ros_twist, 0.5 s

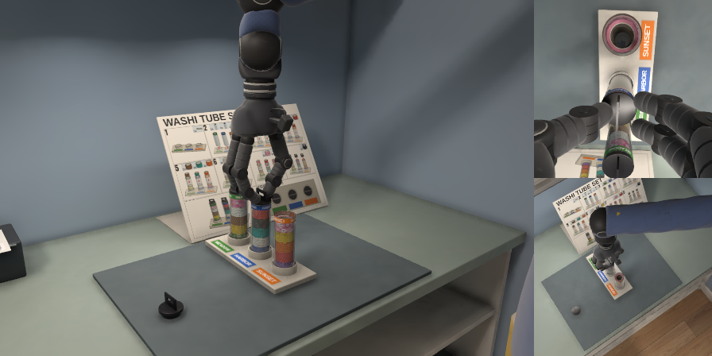R 827 -79 161, 0 0 -100, -12 99 0, 19, tips 0 -22 176, 15 20 178, -15 20 178. Base. Camera 80 304 442, 84 -45 -29, -47 -88 1

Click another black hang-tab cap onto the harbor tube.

twist: {linear: {x: -0.009, y: 0.019, z: 0.050}, angular: {x: 0.00, y: 0.00, z: 0.03}}
gripper: {position: 0.020}
thumb: {thumb_x: 0.000, thumb_y: 0.000, thumb_z: 0.000}
index: {index_x: 0.000, index_y: 0.000, index_z: 0.000}
middle: {middle_x: 0.000, middle_y: 0.000, middle_z: 0.000}
cmd_vel: {linear: {x: 0.000, y: 0.000}, angular: {z: 0.000}}
